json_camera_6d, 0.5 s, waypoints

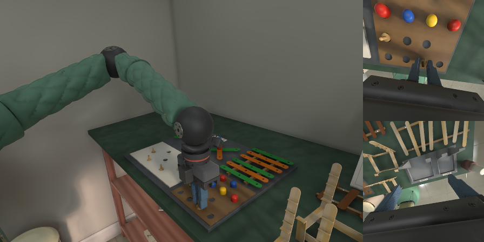R 358 80 185, 8 94 34, 55 24 -80, 110. L 47 205 574, 9 94 34, 54 24 -80, 16. Base. Camera 422, -9 -94 -34
{"right": {"position": [0.358, 0.080, 0.185], "rotation": [0.834, -0.251, 0.491, 0.545, 0.241, -0.803], "gripper": 0.110}, "left": {"position": [0.047, 0.205, 0.574], "rotation": [0.834, -0.256, 0.489, 0.544, 0.237, -0.805], "gripper": 0.016}, "base": [0.000, 0.000, 0.000]}

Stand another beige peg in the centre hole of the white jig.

{"right": {"position": [0.358, 0.080, 0.185], "rotation": [0.834, -0.251, 0.491, 0.545, 0.241, -0.803], "gripper": 0.110}, "left": {"position": [0.047, 0.202, 0.574], "rotation": [0.834, -0.256, 0.489, 0.544, 0.237, -0.805], "gripper": 0.000}, "base": [0.000, 0.000, 0.000]}
